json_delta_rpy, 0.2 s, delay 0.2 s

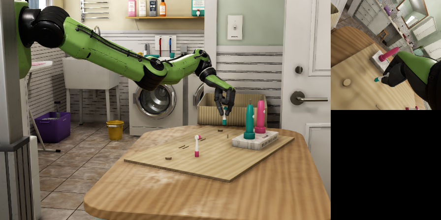R 355 -698 959, -29 0 -96, -34 -93 10, 0, tips 15 37 124, 16 56 126, 6 44 69, -10 41 61. Base. Camera -1321 -659 1292, 98 10 -19, 10 -99 -1

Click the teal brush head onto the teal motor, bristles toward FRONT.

{"arm": {"position": {"x": 34.8, "y": 22.9, "z": 14.3}, "rotation": {"roll": 3.1, "pitch": -1.7, "yaw": 7.3}}}
